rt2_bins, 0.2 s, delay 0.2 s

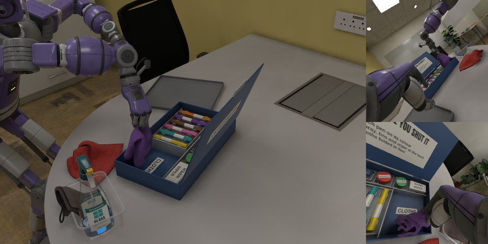R 659 -135 168, -20 3 -98, 76 -63 -17, 0, tips 4 38 123, 17 53 124, 6 45 63, -10 43 56. L 434 255 153, 44 -31 -84, -60 60 -53, 22, tips 15 -21 124, 15 -72 125, 6 -44 75, -10 -40 66. Base. Camera 1138 -1020 847, -29 78 -56, 95 32 -4

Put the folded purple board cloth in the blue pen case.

0 121 131 123 127 128 113 255 128 128 128 128 128 128 128 128 128 128 128 128 128 128 128 128 128 128 198 128 128 128 128 128 128 128 128 128 128 128 128 128 128 128
